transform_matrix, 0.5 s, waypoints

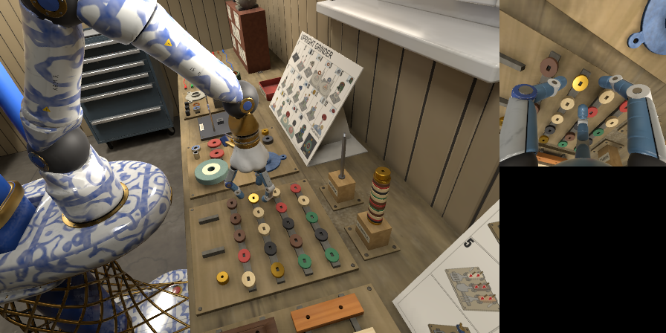R 450 -53 32, -1 1 -100, 100 1 -1, 56, tips 0 -36 147, 31 18 147, -31 18 147. Base. Camera 393 -598 532, 8 79 -61, 97 -21 -14
matrix: -0.006 1.000 -0.012 0.450 1.000 0.006 0.008 -0.053 0.008 -0.012 -1.000 0.032; gripper: 0.056; thumb: 0.000 -0.036 0.147; index: 0.031 0.018 0.147; middle: -0.031 0.018 0.147
base: 0.000 0.000 0.000

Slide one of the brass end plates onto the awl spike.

matrix: -0.007 1.000 -0.008 0.449 1.000 0.007 0.008 -0.052 0.008 -0.008 -1.000 0.019; gripper: 0.047; thumb: 0.000 -0.031 0.147; index: 0.026 0.015 0.147; middle: -0.027 0.015 0.147
